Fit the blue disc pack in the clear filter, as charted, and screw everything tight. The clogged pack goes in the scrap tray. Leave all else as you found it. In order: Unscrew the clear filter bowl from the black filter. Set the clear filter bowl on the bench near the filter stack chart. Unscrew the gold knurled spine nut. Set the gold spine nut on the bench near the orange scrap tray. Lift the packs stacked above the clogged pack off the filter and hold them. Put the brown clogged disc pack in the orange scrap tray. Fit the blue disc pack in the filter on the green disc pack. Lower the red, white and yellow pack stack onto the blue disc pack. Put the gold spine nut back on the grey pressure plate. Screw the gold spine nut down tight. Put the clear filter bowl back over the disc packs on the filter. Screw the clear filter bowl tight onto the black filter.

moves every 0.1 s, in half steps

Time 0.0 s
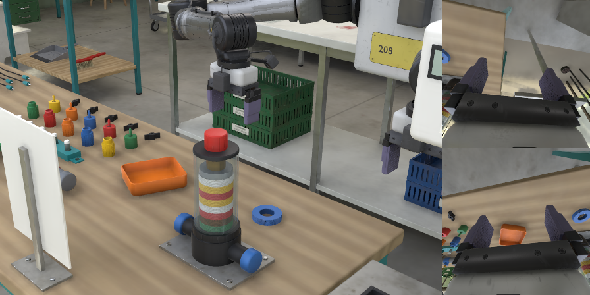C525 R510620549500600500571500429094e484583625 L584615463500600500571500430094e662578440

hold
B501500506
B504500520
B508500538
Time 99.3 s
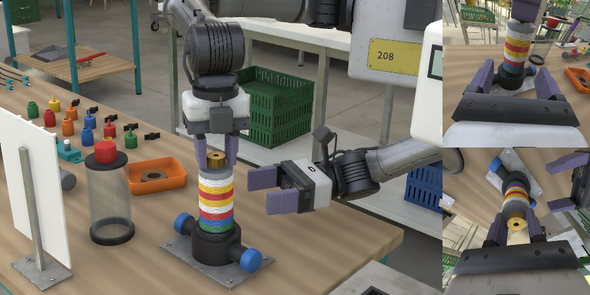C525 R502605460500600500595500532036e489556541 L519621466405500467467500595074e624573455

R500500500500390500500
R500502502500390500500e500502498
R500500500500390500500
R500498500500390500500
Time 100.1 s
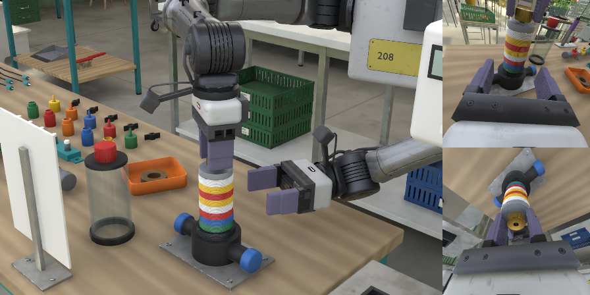C525 R502605460500600500461500592036e489559541 L519621466405500467467500595074e624574455

R500500500500390500500e500502498
R500500500500390500500
R500498498500394500500
R500500500500406500500e500500500
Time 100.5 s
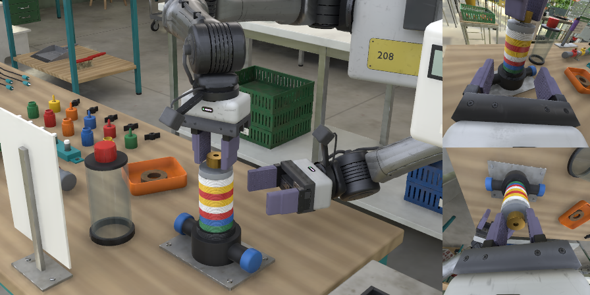C525 R502605460500600500407500538036e489560541 L519621466405500467467500595074e624573455

R500500500500430498464
R500500500500464500500
R500500500500490500500
hold
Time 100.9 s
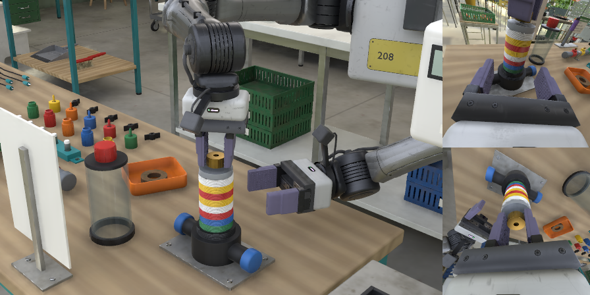C525 R502605460500600500401500514029e489560541 L519621466405500467467500595074e624573455

hold
hold
R500500500500512500500
R500500500500542500500
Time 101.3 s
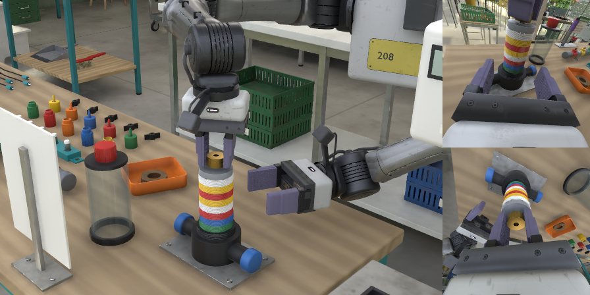C525 R502605460500600500402500522029e489560541 L519621466405500467467500595074e624573455

R500500500500572500500
R500500500500592500500e500494502
R500500500500604500500
R500500500500610500500
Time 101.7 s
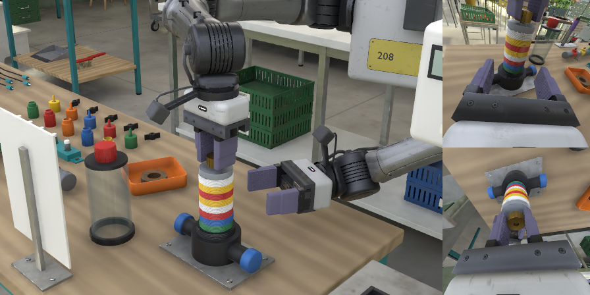C525 R502605460500600500439500580029e489559541 L519621466405500467467500595074e624573455

R500500500500612500500e500492502
R500500500500610500500
R500500500500610500500
R500500500500612500500e500494502
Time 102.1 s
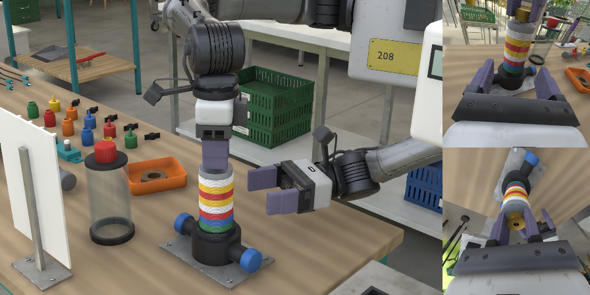C525 R502605460500600500517500599029e489558541 L519621466405500467467500595074e624573455

R500500500500610500500
R500500500500610502500
R500500500500610502500e502490500
R500500500500610500500
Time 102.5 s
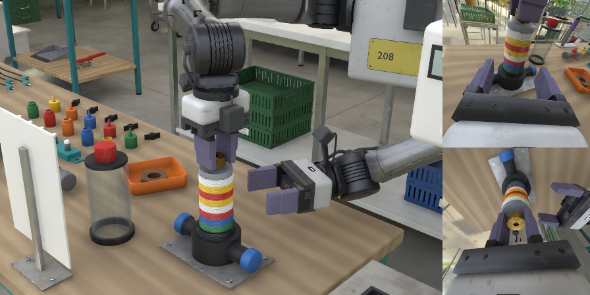C525 R502605460500600500584500555029e489557541 L519621466405500467467500595074e624573455

R500500500500612500500
R500500500500612500500e500494502
R500500500500610500500
R500500500500610500500
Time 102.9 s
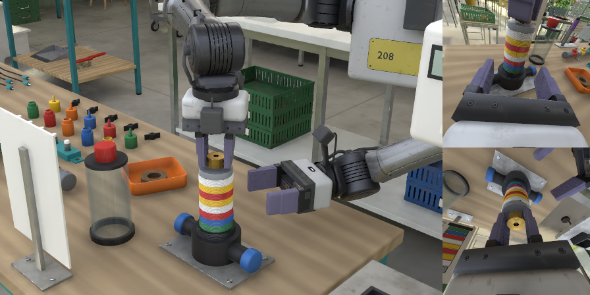C525 R502605460500600500597500476029e489555541 L519621466405500467467500595074e624573455

R500500500500610500500e502490500
R500500500500612502500
R500500500500612502500
R500500500500610500500e502490500
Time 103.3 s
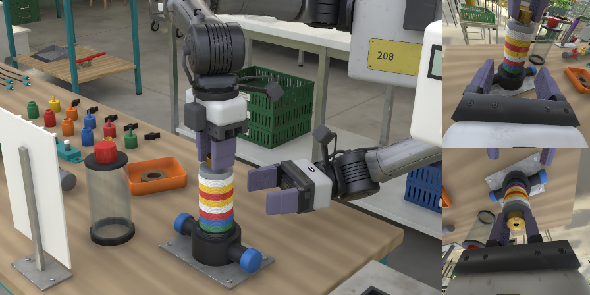C525 R502605460500600500548500412029e490554541 L519621466405500467467500595074e624573455

R500500500500610500500
R500500500500610500500
R500500500500610500500e504488497
R500500500500610500500
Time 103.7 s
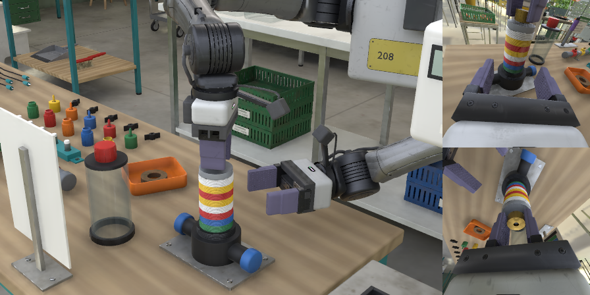C525 R502605460500600500470500405029e490552541 L519621466405500467467500595074e624573455

R500500500500606500500
R500500500500594500500
R500500500500570500500e504490497
R500500500500536500500
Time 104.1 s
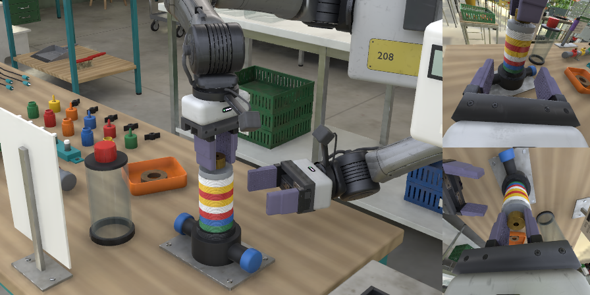C525 R502605460500600500421500439029e490550541 L519621466405500467467500595074e624573455

hold
R500500500502502500500
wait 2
R500500500500500500510
R500500500500500500507
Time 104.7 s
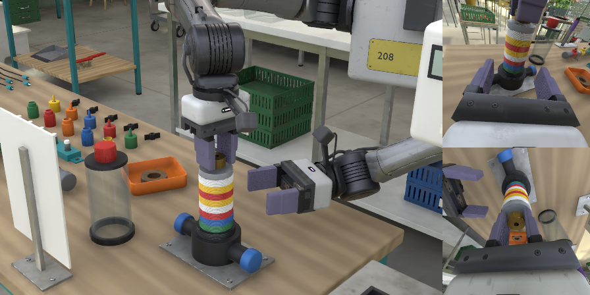C525 R502605460500600500420500441029e491550540 L519621466405500467467500595074e624573455

hold
hold
hold
hold
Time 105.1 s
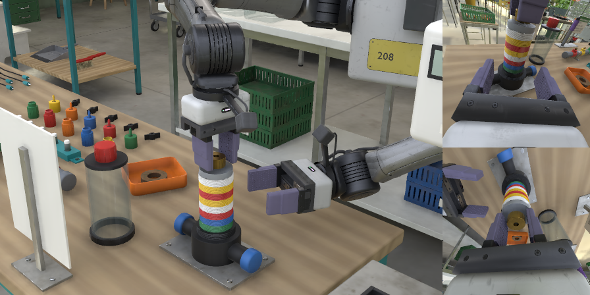C525 R502605460500600500420500441036e491550540 L519621466405500467467500595074e624573455

R500500500500488500500
R500500500500458500500
R500500500500428500500
R500500500500406500500e498506500
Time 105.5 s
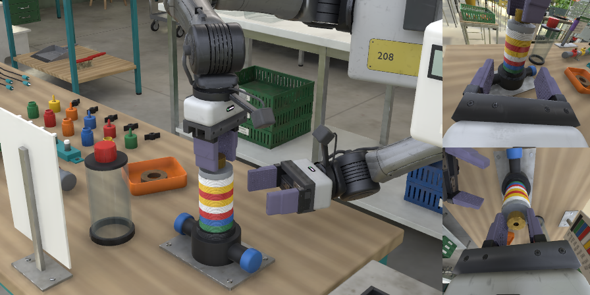C525 R502605460500600500447500415036e490551540 L519621466405500467467500595074e624573455

R500500500500394500500
R500500500500390500500
R500502500500390500500e498508500
R500500500500390500500
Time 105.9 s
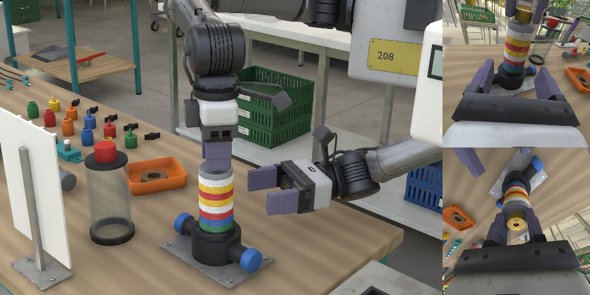C525 R502605460500600500525500403036e490553541 L519622466405500467467500595074e624573455

R500500500500390500500
R500500500502390500500e498510502
R500500500502390500500
R500500500500390500500e500504498
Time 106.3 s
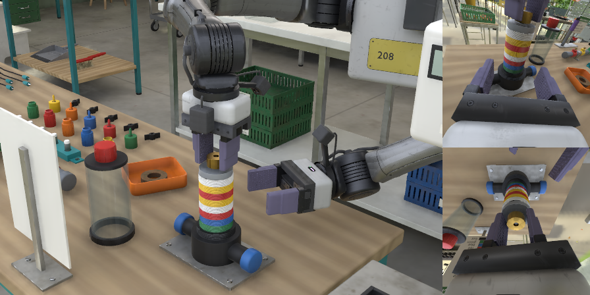C525 R502605460500600500588500452036e489555540 L519621466405500467467500595074e624573455

R500500500500388500500
R498500500500390500500
R498500500500390500500e498502502
R500500500500390500500
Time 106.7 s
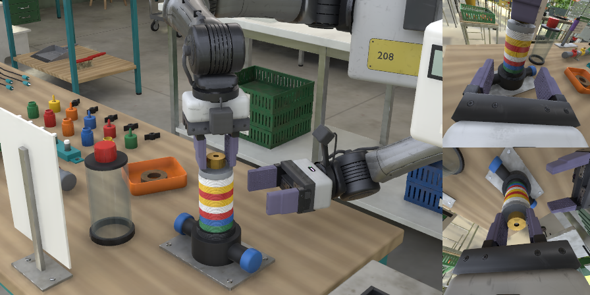C525 R502605460500600500595500532036e489556541 L519621466405500467467500595074e624573455

R502500500500390500500
R500502500502390500500
R500500500500390500500e500500500
R500500500500388498500
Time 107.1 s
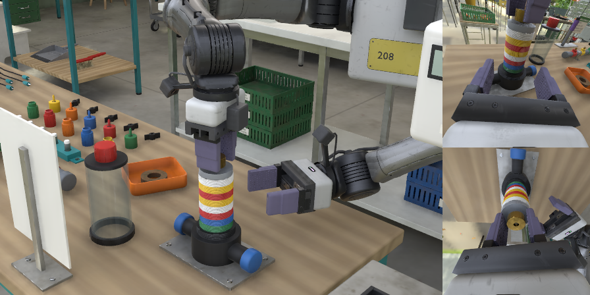C525 R502605460500600500541500591036e489557541 L519621466405500467467500595074e624573455

R500500500500390500500
R500500500500390500500
R500500500500390500500e500500500
R500500500500390500500
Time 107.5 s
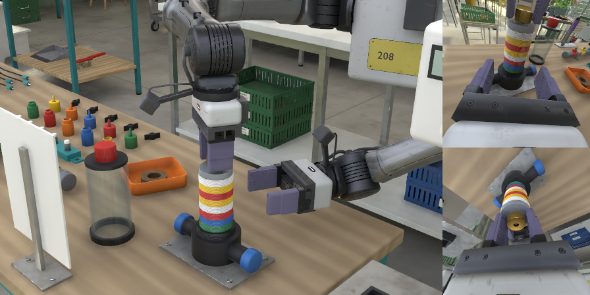C525 R502605460500600500462500592036e489559541 L519621466405500467467500595074e624573455

R500498500500390500500
R500500500500388500500
R500500500500394500500e500500500
R500500500500408500500
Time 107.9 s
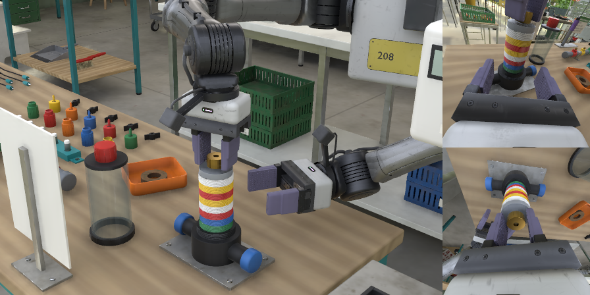C525 R502605460500600500407500538036e489560541 L519621466405500467467500595074e624573455

R500500500500430500464
R500500500500464500500
hold
hold
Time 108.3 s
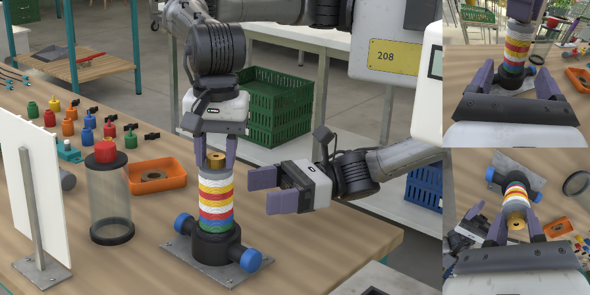C525 R502605460500600500401500515032e489560541 L519621466405500467467500595074e624573455

R500500500500500500500
hold
hold
hold
R500500500500512500500
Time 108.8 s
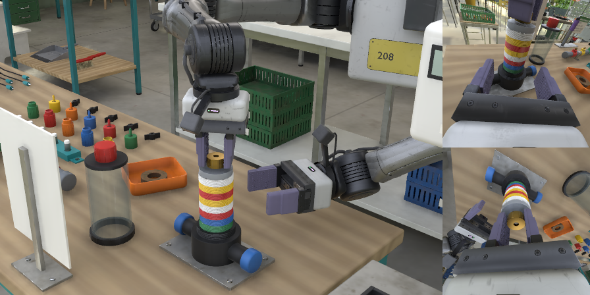C525 R502605460500600500401500516029e489560541 L519621466405500467467500595074e624573455

R500500500500542500500
R500500500500572500500e500494502
R500500500500594500500
R500500500500604500500
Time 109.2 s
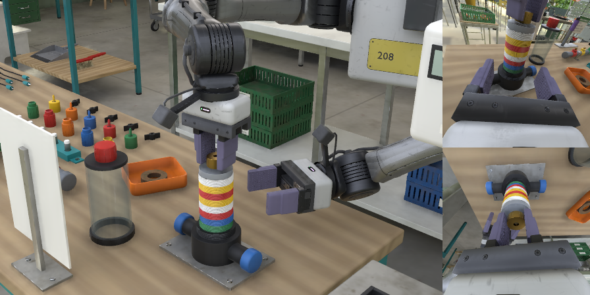C525 R502605460500600500425500566029e489559541 L519621466405500467467500595074e624573455

R500500500500610500500e500494502
R500500500500610500500
R500500500500610500500
R500500500500610500500e500492502
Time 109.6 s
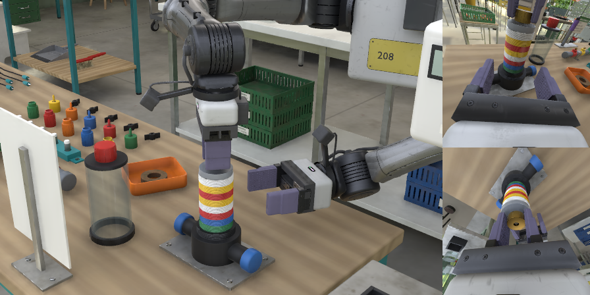C525 R502605460500600500497500600029e489559540 L519621466405500467467500595074e624573455

R500500500500610500500
R500500500500612500500
R500500500500612502500e502492500
R500500500500610502500
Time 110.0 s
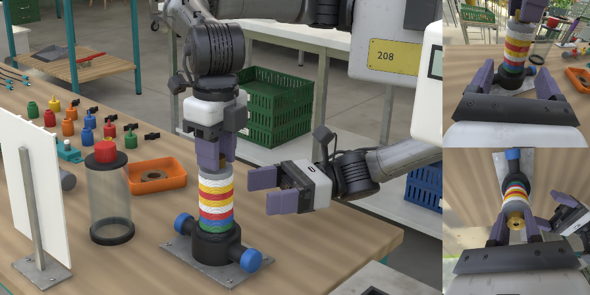C525 R502605460500600500571500570029e489557541 L519622466405500467467500595074e624573455

R500500500500610500500
R500500500500612500500e500494502
R500500500500610500500
R500500500500610500500e501490504
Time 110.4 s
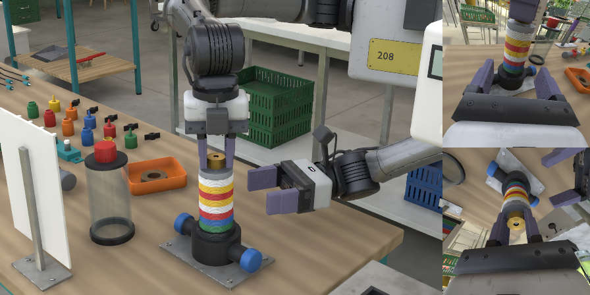C525 R502605460500600500600500496029e489556540 L519621466405500467467500595074e624573455

R500500500500610500500
R500500500500610502500
R500500500500612502500e502490500
R500500500500612502500
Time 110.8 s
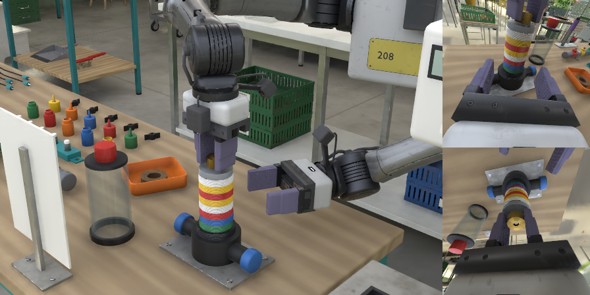C525 R502605460500600500565500424029e489555541 L519621466405500467467500595074e624573455

R500500500500610502500e504488497
R500500500500610500500
R500500500500610500500
R500500500500610500500e502488502
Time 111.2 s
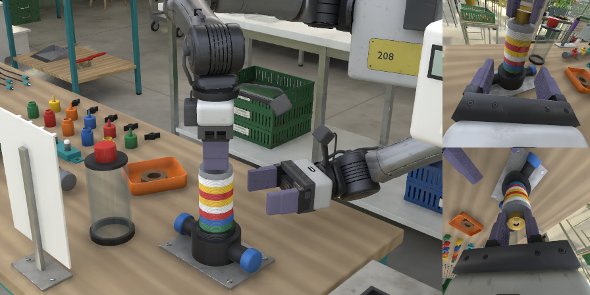C525 R502605460500600500490500401029e490553541 L519621466405500467467500595074e624573455

R500500500500612500500
R500500500500606500500
R500500500500592500500e504490497
R500500500500570500500
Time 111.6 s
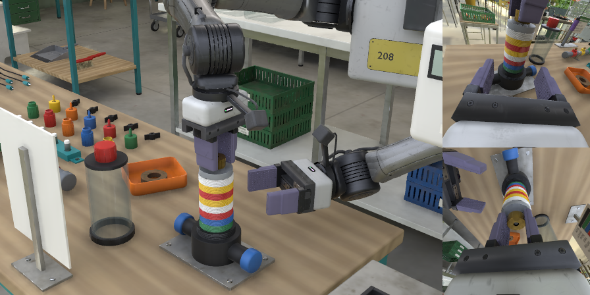C525 R502605460500600500426500433029e490551541 L519622466405500467467500595074e624573455

R500500500500538500500
hold
hold
R500500500502500500510
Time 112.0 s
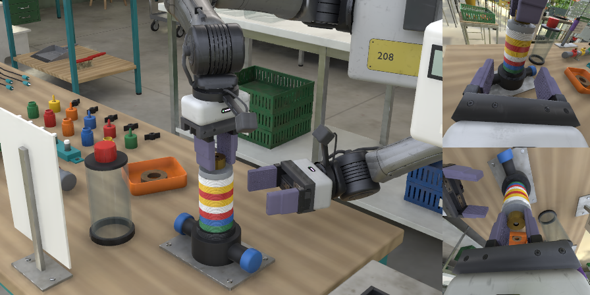C525 R502605460500600500420500441029e490550541 L519621466405500467467500595074e624573455

R500500500502500500507
hold
hold
R500500500500496500500
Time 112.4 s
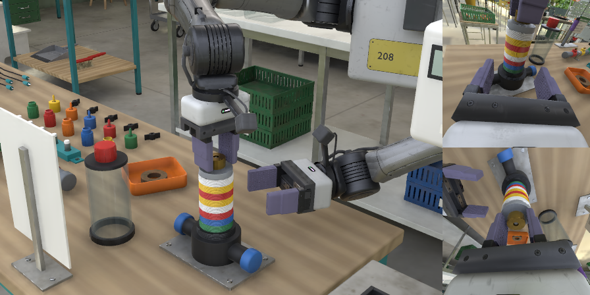C525 R502605460500600500420501440036e491550540 L519621466405500467467500595074e624573455

R500500500500474500500
R500500500500444500500
R500500500500416500500e498506500
R500500500500398500500
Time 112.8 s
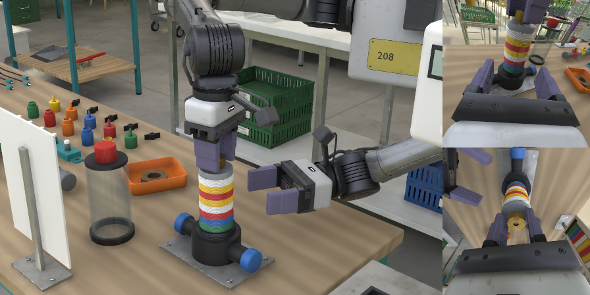C525 R502605460500600500455500410036e490551540 L519621466405500467467500595074e624573455

R500502500500392500500
R500502500500390500500e498508500
R500500500500390498500
R500498500500390498500
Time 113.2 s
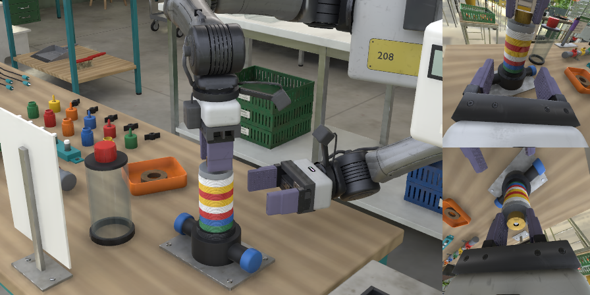C525 R502605460500600500535500406036e490553541 L519621466405500467467500595074e624574455

R500500500500390500500e498508500
R500500500500390500500
R500500500500390500500e500504498
R500500500500390500500
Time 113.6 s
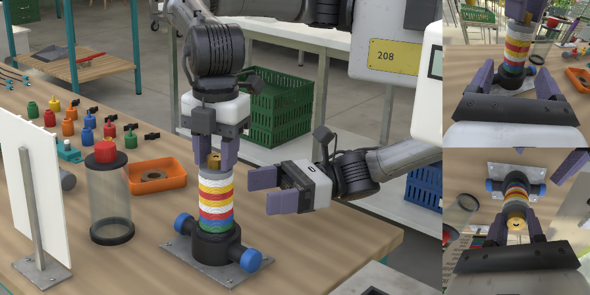C525 R502605460500600500592500461036e489555541 L519621466405500467467500595074e624573455

R500500500500388500500
R500502500500388500500e500502500
R500500500500390500500
R500498500500390500500
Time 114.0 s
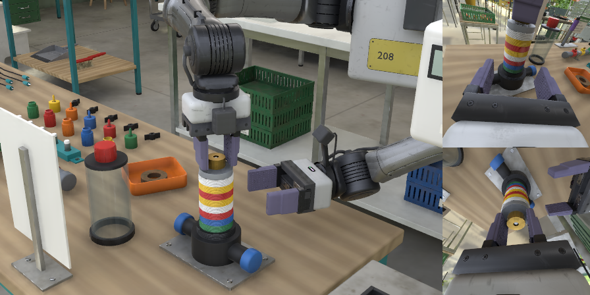C525 R502605460500600500591500541036e489556541 L519621466405500467467500595074e624573455

R500500500500390500500
R500502500500390500500e500502500
R500500500500390500500
R500500500500390500500
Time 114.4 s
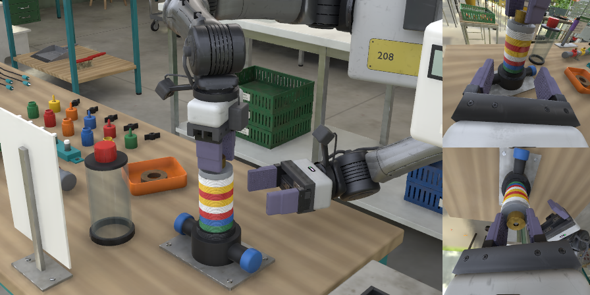C525 R502605460500600500532500595036e489558541 L519621466405500467467500595074e624573455

R500500500500390500500
R500500500500390500500e500500500
R500500500500390500500
R500500500500388500500
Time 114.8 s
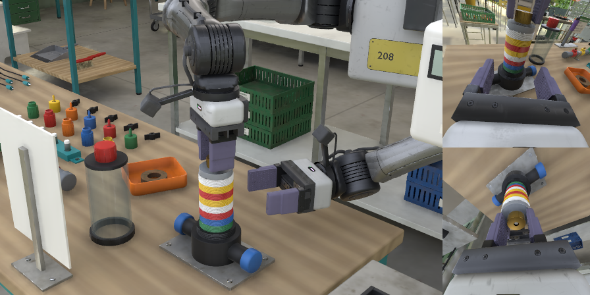C525 R502605460500600500452500588036e489559541 L519621466405500467467500595074e624573455

R500500500500388500500
R500500500500390500500e500500500
R500500500500402500500
R500500500500416500464
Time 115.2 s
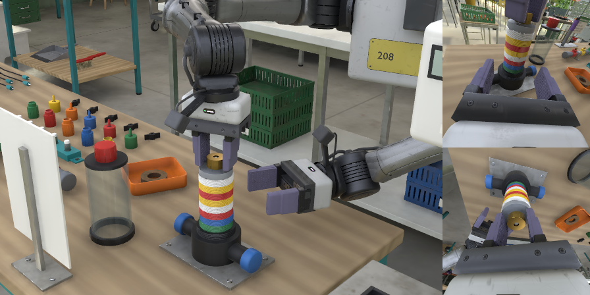C525 R502605460500600500405500531036e489560541 L519621466405500467467500595074e624573455

R500500500500446500500
R500500500
hold
hold
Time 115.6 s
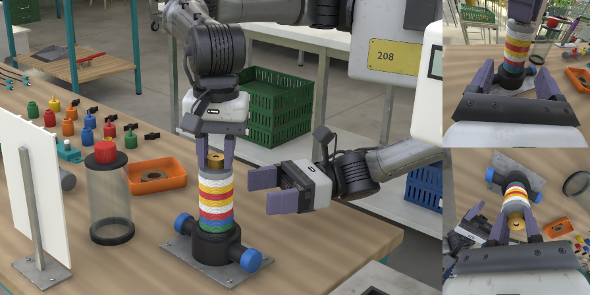C525 R502605460500600500401500515029e489560541 L519621466405500467467500595074e624573455

hold
hold
R500500500500526500500
R500500500500558500500e500494502
